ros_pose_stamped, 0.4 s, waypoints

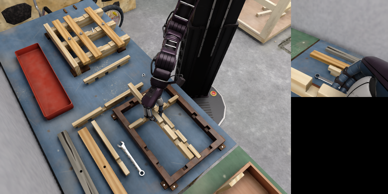R 459 -368 172, 38 22 -90, 52 -85 1, 13, tips 13 25 104, 20 51 105, 5 51 106, -9 36 47, -18 35 43. Base. Camera 827 -447 875, -55 5 -84, 9 100 1
pose: {position: {x: 0.4587, y: -0.3676, z: 0.1723}, orientation: {x: -0.937, y: -0.266, z: -0.219, w: 0.055}}
gripper: {position: 0.0134}
thumb: {thumb_x: 0.0127, thumb_y: 0.0250, thumb_z: 0.1043}
index: {index_x: 0.0200, index_y: 0.0514, index_z: 0.1050}
middle: {middle_x: 0.0048, middle_y: 0.0506, middle_z: 0.1057}
ring: {ring_x: -0.0088, ring_y: 0.0356, ring_z: 0.0473}
little: {little_x: -0.0183, little_y: 0.0350, little_z: 0.0429}
base: {forward: 0.0000, left: 0.0000, turn_left: 0.000}

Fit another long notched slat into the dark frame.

pose: {position: {x: 0.4587, y: -0.3679, z: 0.0829}, orientation: {x: -0.935, y: -0.276, z: -0.217, w: 0.037}}
gripper: {position: 0.0000}
thumb: {thumb_x: 0.0137, thumb_y: 0.0389, thumb_z: 0.1001}
index: {index_x: 0.0192, index_y: 0.0458, index_z: 0.1033}
middle: {middle_x: 0.0046, middle_y: 0.0430, middle_z: 0.1025}
ring: {ring_x: -0.0090, ring_y: 0.0359, ring_z: 0.0472}
little: {little_x: -0.0179, little_y: 0.0342, little_z: 0.0435}
base: {forward: -0.0001, left: 0.0001, turn_left: 0.000}
